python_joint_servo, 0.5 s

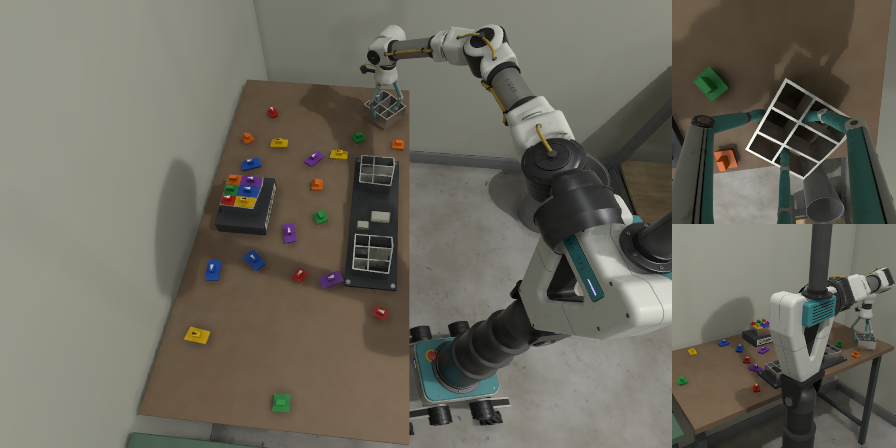R joints 61 94 -95 56 112 -63 99, 198 -888 911, 0 0 -100, -78 -63 0, 55, tips 0 -38 199, 27 17 199, -27 17 199. Torso joints 473. Base. Camera 503 196 1946, -6 -50 -86, -99 12 0
arm.servo_j([1.062, 1.637, -1.653, 0.983, 1.947, -1.102, 1.721])
arm.gripper.move(0.055)
arm.move_thumb(0.000, -0.038, 0.199)
arm.move_index(0.027, 0.017, 0.199)
arm.move_middle(-0.027, 0.017, 0.199)
torso.move(0.473)
base.move(0.000, 0.000, 0.000)

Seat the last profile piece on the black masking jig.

arm.servo_j([1.170, 1.848, -1.560, 1.449, 1.728, -1.210, 1.199])
arm.gripper.move(0.040)
arm.move_thumb(0.000, -0.013, 0.193)
arm.move_index(0.005, -0.004, 0.191)
arm.move_middle(-0.006, -0.004, 0.191)
